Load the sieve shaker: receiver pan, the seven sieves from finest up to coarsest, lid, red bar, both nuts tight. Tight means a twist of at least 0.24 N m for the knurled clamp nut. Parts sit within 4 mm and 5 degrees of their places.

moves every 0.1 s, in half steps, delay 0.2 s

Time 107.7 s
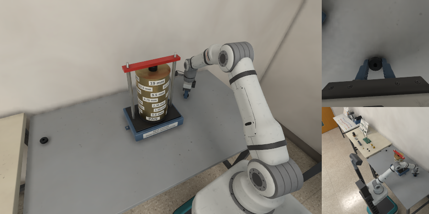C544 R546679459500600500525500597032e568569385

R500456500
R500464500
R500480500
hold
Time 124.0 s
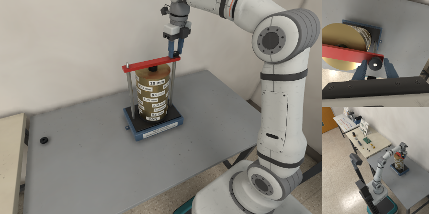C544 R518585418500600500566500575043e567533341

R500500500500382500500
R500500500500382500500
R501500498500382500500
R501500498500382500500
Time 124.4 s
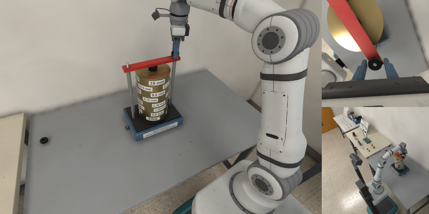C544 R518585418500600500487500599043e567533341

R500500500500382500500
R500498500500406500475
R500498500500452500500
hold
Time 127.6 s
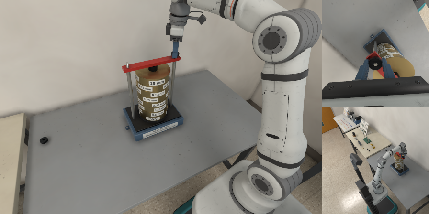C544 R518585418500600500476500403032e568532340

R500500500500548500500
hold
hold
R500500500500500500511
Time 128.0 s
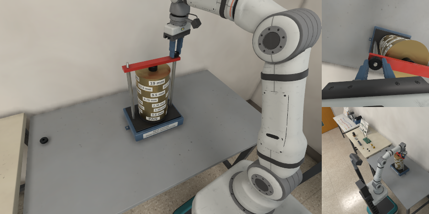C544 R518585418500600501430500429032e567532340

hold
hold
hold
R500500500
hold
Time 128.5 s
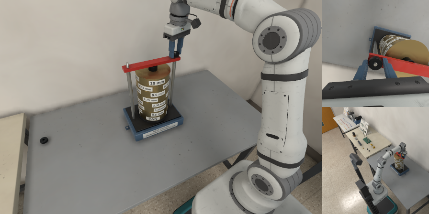C544 R518585418500600501430500429043e567532340

R500500500500492500500
R500500500500452500500
R500500500500410500500
R500498500500388500500
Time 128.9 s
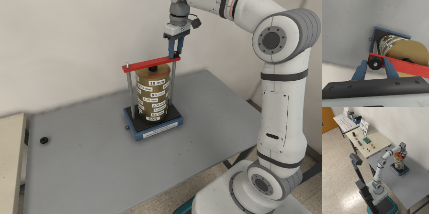C544 R518586418500600501434500425043e567532340

R500498500500382500500
R500500500498382499500
R500500500498382499500
R500500500500382500500
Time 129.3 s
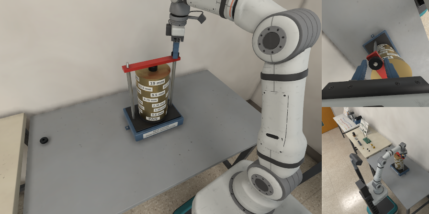C544 R518585418500600500508501400043e567532340

R501500498499382502500
R501500498499382502500
R500500500500382500500
R500500500500380500500
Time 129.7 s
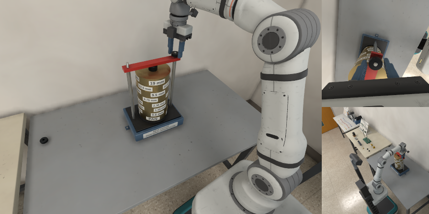C544 R518585418500600500580500440043e567533341

R501498498500380500500
R500500500500382500500
R500500500500382500500
R500500500500382500500
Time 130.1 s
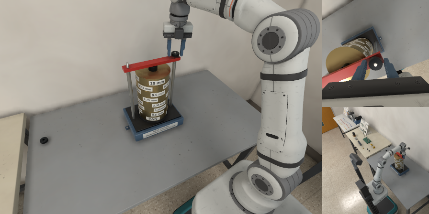C544 R518585418500600500598500521043e567533341

R502500501500382500500
R500500500500382500500
R500498500500382500500
R500498500500382500500
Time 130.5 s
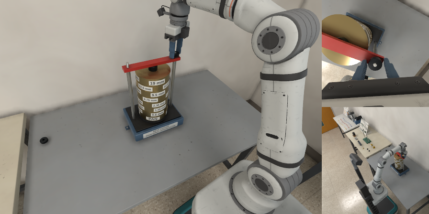C544 R518586418500600500549500587043e567533341

R501500498500382500500
R501500498500382500500
R500500500500382500500
R500500500500382500500
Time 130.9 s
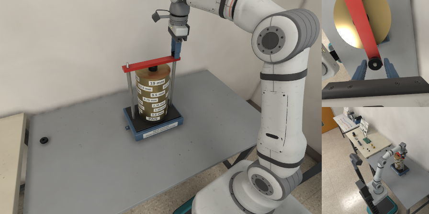C544 R518586418500600500467500594043e567533341

R500500500500390500475
R500498500500428500500
R500498500
hold
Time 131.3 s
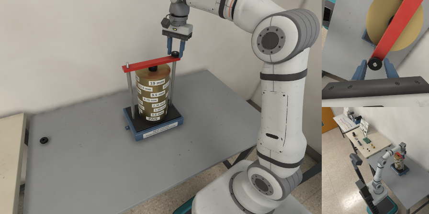C544 R518586418500600500409500542043e567533341

hold
hold
R500500500500508500500
R500500500500546500500
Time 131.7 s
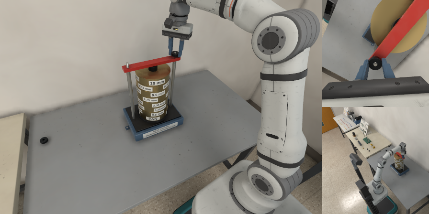C544 R518585418501600500407500538032e567533341

R500500500500590500500
R500502500502614501500
R500502500502618501500
R500502500500618500500
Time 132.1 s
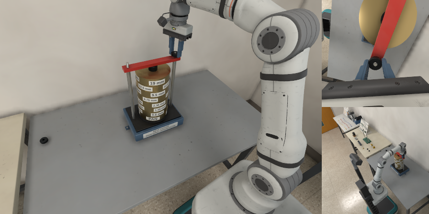C544 R518585418500600500431500572032e567533341

R500502500500618500500
R499502502501618498500
R499502502501618498500
R499502502501620498500
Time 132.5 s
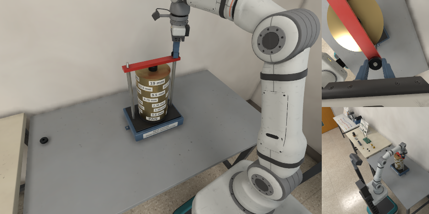C544 R518585418500600500509500600032e567533341

R499502502501620498500
R499502502501618498500
R499502502501618498500
R499502502501618498500
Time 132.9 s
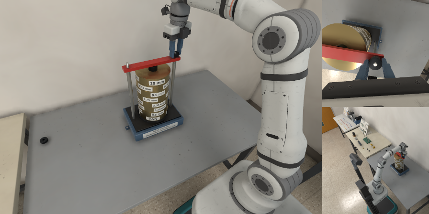C544 R518585418500600500587501550032e567533341

R499502502501618498500
R499502502499618497500
R499502502499618497500
R499500502499618497500
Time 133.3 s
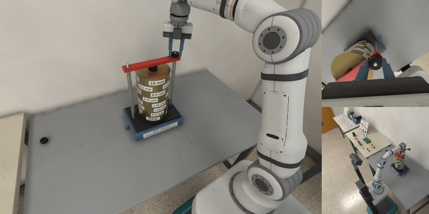C544 R518586418499600500595501468032e567533340

R499500502498618499500
R500500500498620499500
R500500500498620499500
R500500500498618499500
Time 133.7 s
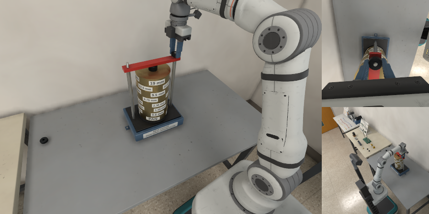C544 R518586418499600500548501412032e567532340

R500500500498618499500
R500500500498618499500
R500500500498610499500
R500500500498572499500
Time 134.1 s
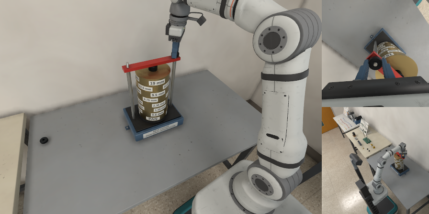C544 R518586418500600501465501406032e568532340

hold
hold
hold
R500500500498500499511
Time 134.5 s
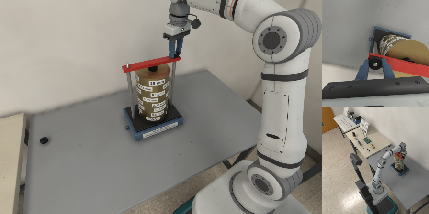C544 R518586418500600501430500429032e567532340

hold
hold
hold
R500500500499474502500
R500500500499430502500
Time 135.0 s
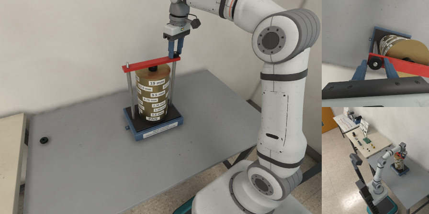C544 R518586418500600500430500429043e567533341

R500500500500396500500
R500500500500382500500
R500500500500380500500
R501500498500380500500
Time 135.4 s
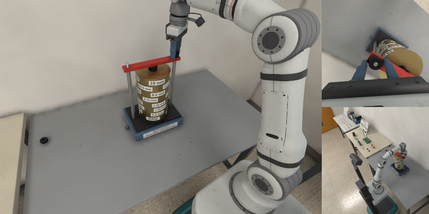C544 R518586418500600500476500403043e567533341

R501500498500382500500
R500498500500382500500
R500498500500380500500
R500500500500380500500
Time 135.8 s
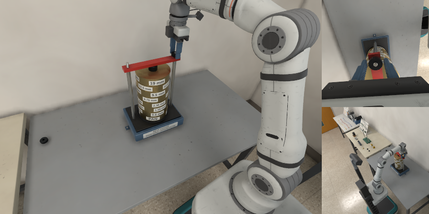C544 R518586418500600500549500413043e567533340

R501500498500382500500
R500500500498382499500
R500500500498382499500
R500500500499380502500
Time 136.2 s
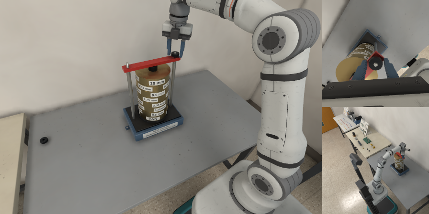C544 R518586418500600500598500479043e567533340

R501500498499380502500
R500498500500382500500
R500500500500382500500
R500500500500380500500
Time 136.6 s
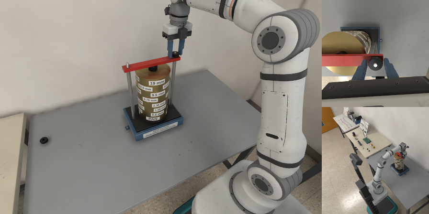C544 R518586418500600500579500561043e567533341

R502500501500380500500
R500498500500382500500
R500500500500382500500
R500500500500382500500
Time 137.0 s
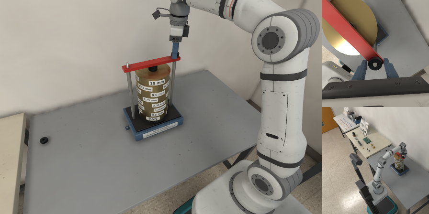C544 R518586418500600500506500600043e567533341

R500500500500406500475
R500500500500452500500
hold
hold
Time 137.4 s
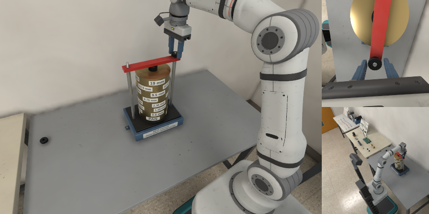C544 R518586418500600500433500575043e567533341

hold
hold
R499500502502524501500
R499500502502566501500
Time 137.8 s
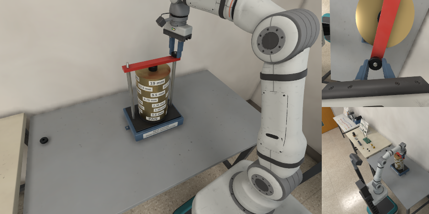C544 R518586418501600500429501571032e567533341

R499500502502600501500
R499500502502612501500
R499500502500614500500
R499500502501614498500
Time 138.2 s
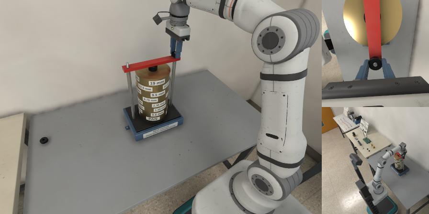C544 R518586418500600500462500593032e567533341

R499500502501614498500
R499500502501614498500
R499500502501614498500
R499500502501614498500
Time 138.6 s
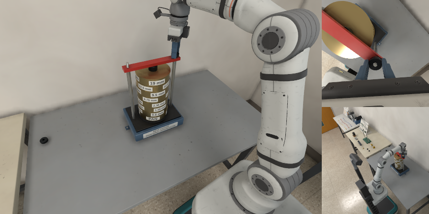C544 R518586418500600499541501591032e567533341

R499500502501614498500
R499500502501614498500
R499500502501614498500
R499500502501614498500
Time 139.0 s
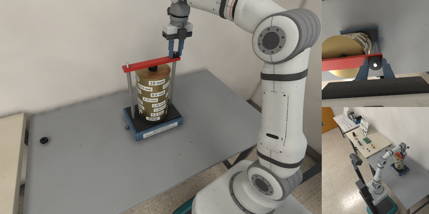C544 R518586418499600499595501533032e567533341

R499500502499614497500
R499500502499614497500
R499500502499614497500
R499500502499614497500
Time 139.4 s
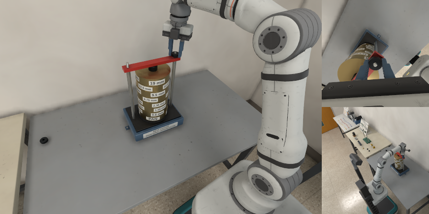C544 R518586418499600500589501454032e568532340

R499500502499614497500
R499500502498614499500
R500500500498604499500
R500500500498586499500
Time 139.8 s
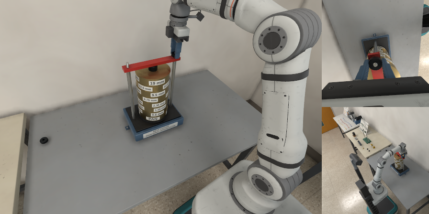C544 R518586418499600500527501404032e568532340

R500500500498568499500
R500500500498552499500
R500500500498536499500
hold
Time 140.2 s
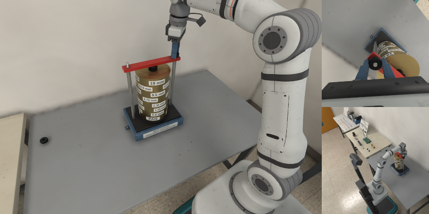C544 R518586418500600501465501406032e568532340

hold
hold
R500500500499504502522
hold
hold
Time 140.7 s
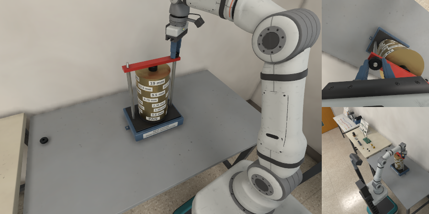C544 R518586418500600500452500412032e567533340

hold
R500498500500502500500
hold
hold
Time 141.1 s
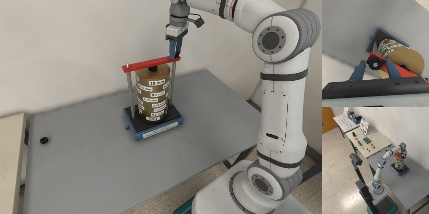C544 R518586418500600500451500413054e567533340

hold
R500496500
R500484500e500484500
R500468500e500466500
R500454500e500454500
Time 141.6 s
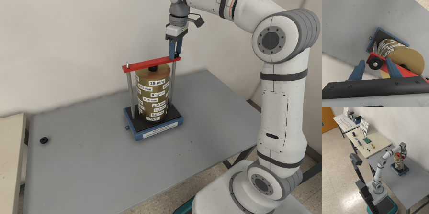C544 R518585418500600500451500413054e567532341

R501444498e500454500
R500446500e500456500
R500452500e500456500
R500456500e500456500
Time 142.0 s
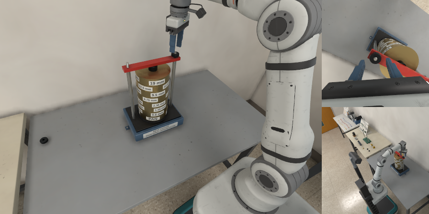C544 R518575418500600500451500413054e567522341

R500456500e500456500
R501460498e501456498
R500472500e501458498
R500488500
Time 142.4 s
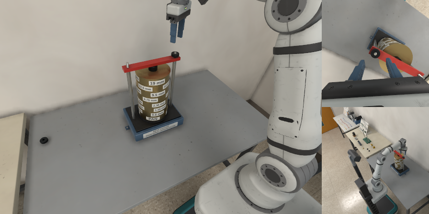C544 R518567418500600500451500413054e567515341

hold
hold
hold
hold
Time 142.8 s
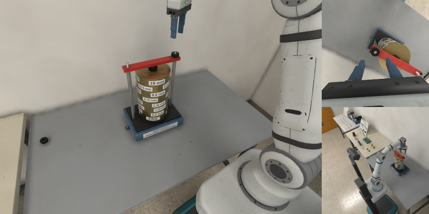C544 R518564418500600500451500413054e567510341

B501500501
B504500510
B509500526
R497500501 B514501546
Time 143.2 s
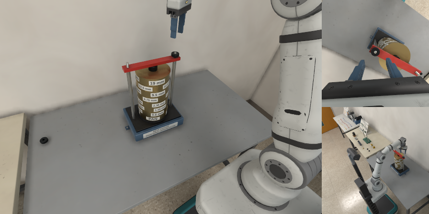C544 R517563419500600500451500413054e567510341

R497500498 B519502566
R497500498 B524503581
B526504590
B527505593
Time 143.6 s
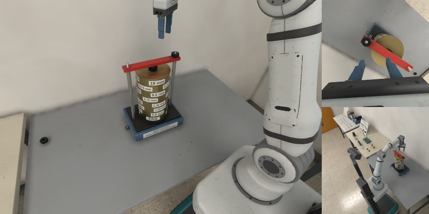C544 R502564415500600500460500409054e561510343

R498502499 B525506590
B522509576
B517511552
R501498502 B511513528
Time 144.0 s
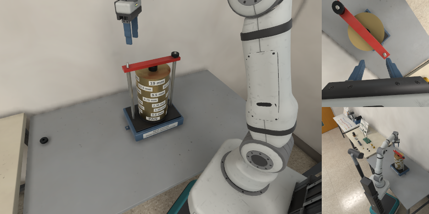C544 R472564400500600500481500402054e546510343

R504498505
R508496504
R504498499
hold
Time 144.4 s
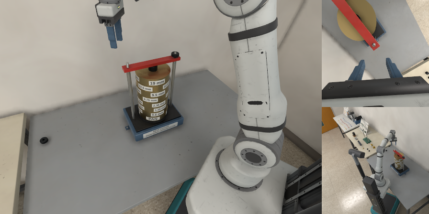C544 R463564395500600500489500401054e539510342

hold
hold
R485514494500498500500 B500500500
R467534490499492498500
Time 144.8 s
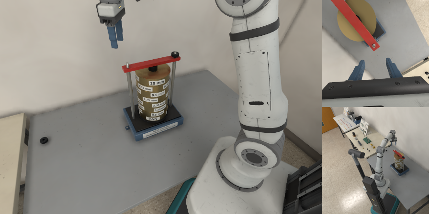C544 R463564394500600500489500401054e539510342

R448554482501478494500
R435568482501462492500
R429580479500448487500
R430582478502440486500
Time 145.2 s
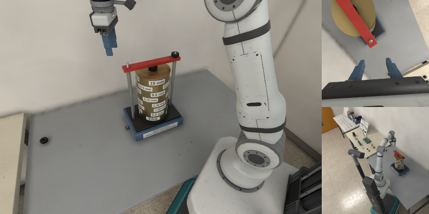C544 R456572392502600500499500400054e535513343

R430582478505432486500
R429580479507428487500
R430580481509424485500
R428582482512420486500
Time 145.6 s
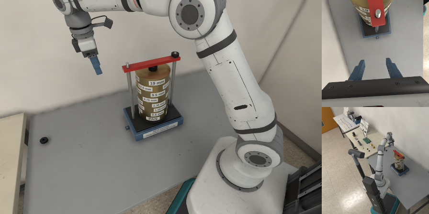C544 R439591387512599507549500413054e515525345

R427582483514418489500
R425580482515416491500
R424580483518416494500
R422580484519416495500
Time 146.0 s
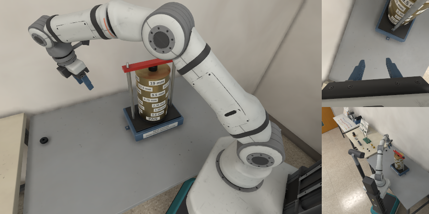C544 R425606384513597522585500448054e505533343

R421580483520416500500
R420580481520416503500
R419580479519416505500
R417578478518418507500
